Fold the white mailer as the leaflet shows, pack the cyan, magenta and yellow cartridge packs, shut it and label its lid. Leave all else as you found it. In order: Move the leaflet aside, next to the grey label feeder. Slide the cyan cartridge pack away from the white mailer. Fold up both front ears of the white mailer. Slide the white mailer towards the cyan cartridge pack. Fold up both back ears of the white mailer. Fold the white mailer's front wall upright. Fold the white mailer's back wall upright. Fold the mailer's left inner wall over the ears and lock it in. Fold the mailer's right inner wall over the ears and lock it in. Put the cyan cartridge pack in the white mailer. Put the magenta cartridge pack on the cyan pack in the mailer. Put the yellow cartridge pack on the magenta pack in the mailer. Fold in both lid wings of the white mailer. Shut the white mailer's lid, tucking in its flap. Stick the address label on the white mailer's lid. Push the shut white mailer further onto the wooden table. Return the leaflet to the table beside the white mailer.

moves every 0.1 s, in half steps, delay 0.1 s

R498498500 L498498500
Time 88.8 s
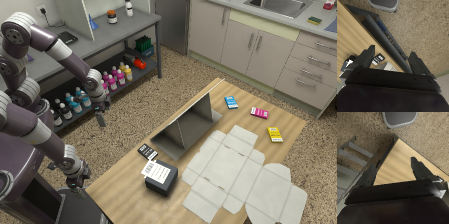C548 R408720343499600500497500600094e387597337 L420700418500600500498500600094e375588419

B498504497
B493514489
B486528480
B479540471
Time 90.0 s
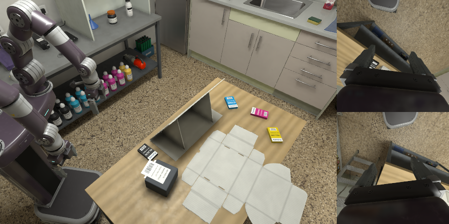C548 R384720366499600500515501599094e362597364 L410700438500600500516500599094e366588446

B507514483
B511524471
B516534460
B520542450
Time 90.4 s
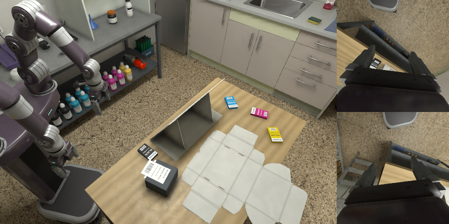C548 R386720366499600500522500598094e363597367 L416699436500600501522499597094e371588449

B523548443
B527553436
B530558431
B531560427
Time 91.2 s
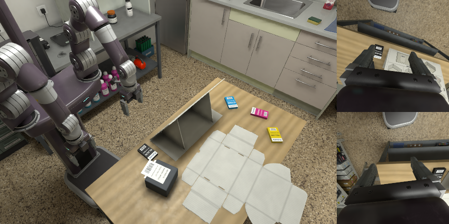C548 R400720380499600500558500582094e378597387 L455700432500600500558500581094e417588460

B528554435
B524549440
B521543448
B517535457
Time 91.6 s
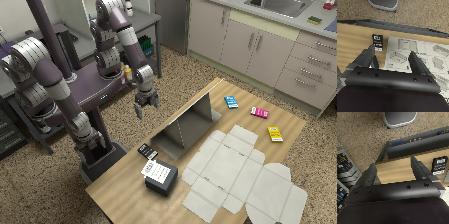C548 R409720383499600501572500569094e389597395 L473700424500600500573500569094e441588459

B513527468
B508518478
B504509489
hold
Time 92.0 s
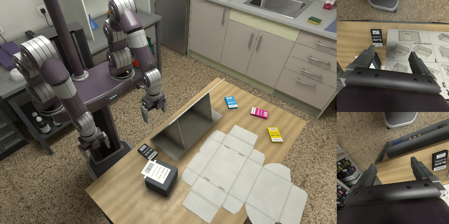C548 R413720384499600501578500563094e394597398 L480700419500600500578500562094e453588456

hold
hold
hold
hold
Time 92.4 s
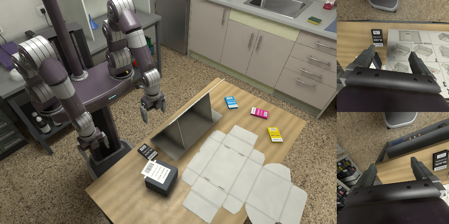C548 R412720384499600501578500563094e395597398 L479700419500600500578500562094e453588456

R530492512497498495488 L534502537496498497480
R557484521491496492476 L564504573491496492460
R572480527490496490500 L577504591490496490500
R574482528490496490489 L579506593492496490481
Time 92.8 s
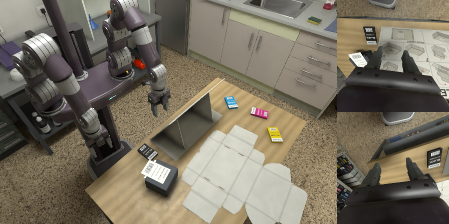C548 R420718386502600497577500564070e396596401 L488700428503600496577500564054e455588460

R573482525490496490500 L579506590492496490500
R571482523490496490488 L580504586492496490480
R571482523492496488500 L580504586492496488500
R569482523492494488488 L582504584492496488485
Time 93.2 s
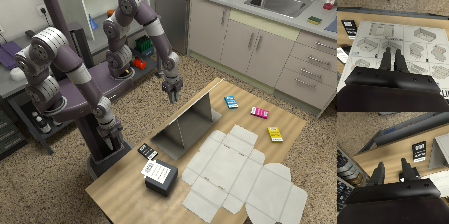C548 R436715391509599489575500566047e400596409 L505702447508599489575501566015e462588470

R569482525490494490500 L583504582494496489500
R571482525490496490488 L583504580494494491500
R571482523492496488500 L586502576492494490500
R569482523492496488489 L586502573492496488500
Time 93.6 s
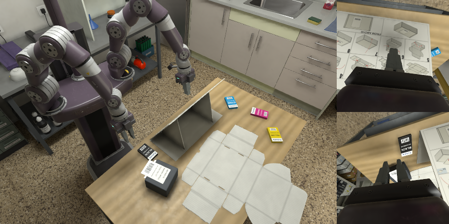C548 R451711396517597482573500569023e403598415 L523703464515597483573501568000e470591478

R567482522490496490500 L587502571494496489500
R567480522490496490488 L587502569494496491500
R569480523490494490500 L590502565492496490500
R565482522492494490500 L590502565492496488500
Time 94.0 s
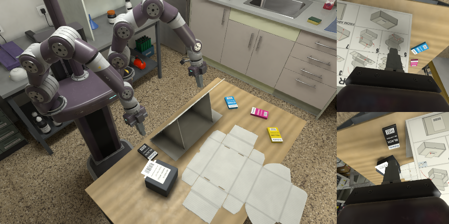C548 R467708401524594476571500571000e407600419 L542704478521595478571501570000e480597487

R540488513495498493500 L590502563494496489500
L585500560494496491500
L552498538495496493500
hold
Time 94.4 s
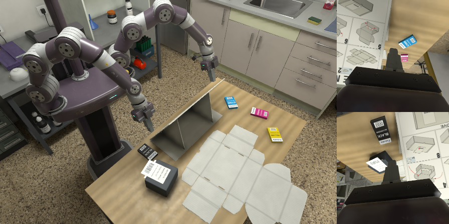C548 R474706403527592473570500572000e410603422 L560705491527592473569501572000e490606495

hold
hold
hold
hold
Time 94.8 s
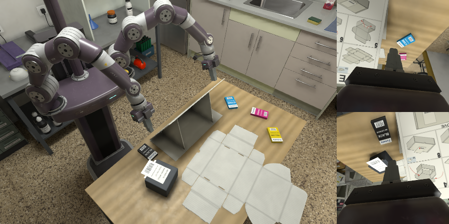C548 R474706403528592473570500572000e410603422 L561705491528592473569500572000e491608496

R498498502
R496498501 L498496502
hold
hold
